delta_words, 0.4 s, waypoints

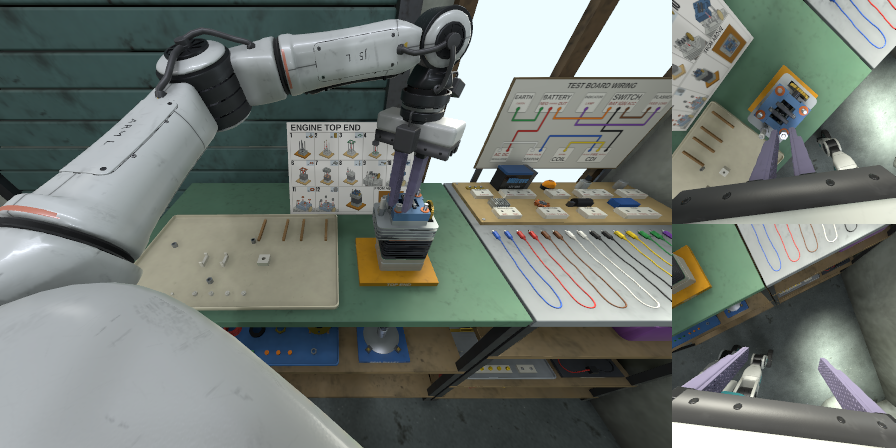R 438 207 25, 0 100 0, 83 0 -56, 128. L 132 274 373, 0 100 0, 75 0 -66, 19. Base. Head 34 42. Camera 505, 0 67 74, 100 0 0

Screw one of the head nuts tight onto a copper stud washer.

L down 1 ccw 49 tipleft 1 B500500500
